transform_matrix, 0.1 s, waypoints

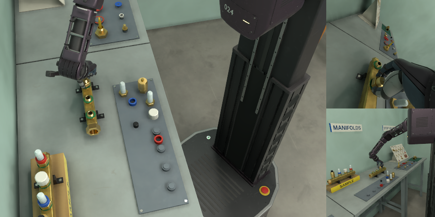R 427 -353 83, 0 0 -100, -72 -70 0, 23, tips 13 21 104, 20 56 105, 5 57 105, -8 36 47, -19 35 43. Base. Camera 786 499 1123, -38 -46 -80, -77 63 0
matrix: 0.695 -0.719 -0.003 0.427 -0.719 -0.695 0.002 -0.353 -0.003 0.001 -1.000 0.083; gripper: 0.023; thumb: 0.013 0.021 0.104; index: 0.020 0.056 0.105; middle: 0.005 0.057 0.105; ring: -0.008 0.036 0.047; little: -0.019 0.035 0.043
base: 0.000 0.000 0.000

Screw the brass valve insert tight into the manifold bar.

matrix: 0.699 -0.715 -0.005 0.426 -0.715 -0.699 0.003 -0.352 -0.006 0.001 -1.000 0.083; gripper: 0.008; thumb: 0.014 0.033 0.101; index: 0.019 0.050 0.103; middle: 0.005 0.050 0.103; little: -0.018 0.034 0.043
